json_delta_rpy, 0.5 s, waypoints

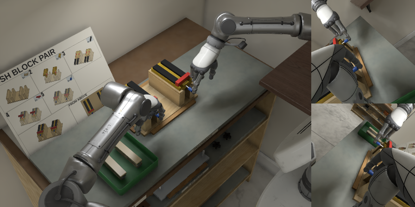R 591 -298 114, 0 0 -100, 2 100 0, 56, tips 11 2 134, 17 101 136, 7 47 80, -11 44 72. L 591 -27 112, 0 0 -100, 2 100 0, 56, tips 11 -1 134, 16 -101 136, 7 -47 80, -11 -43 71. Base. Camera -17 533 1127, 48 -47 -74, -70 -71 -1

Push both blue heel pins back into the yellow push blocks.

{"right": {"position": {"x": 14.4, "y": -0.2, "z": 1.4}, "rotation": {"roll": -0.1, "pitch": 0.0, "yaw": 0.0}, "thumb": {"thumb_x": 0.2, "thumb_y": -0.1, "thumb_z": 0.0}, "index": {"index_x": -0.1, "index_y": -0.2, "index_z": 0.0}, "middle": {"middle_x": 0.0, "middle_y": 0.0, "middle_z": 0.1}, "ring": {"ring_x": 0.0, "ring_y": 0.0, "ring_z": 0.1}}, "left": {"position": {"x": 17.9, "y": -1.0, "z": 3.2}, "rotation": {"roll": 0.0, "pitch": 0.0, "yaw": 0.1}, "grip": 0.55, "thumb": {"thumb_x": 0.1, "thumb_y": 0.3, "thumb_z": 0.0}, "index": {"index_x": 0.6, "index_y": 0.3, "index_z": 0.0}, "middle": {"middle_x": 0.0, "middle_y": 0.0, "middle_z": 0.1}, "ring": {"ring_x": 0.0, "ring_y": -0.1, "ring_z": -0.3}}}
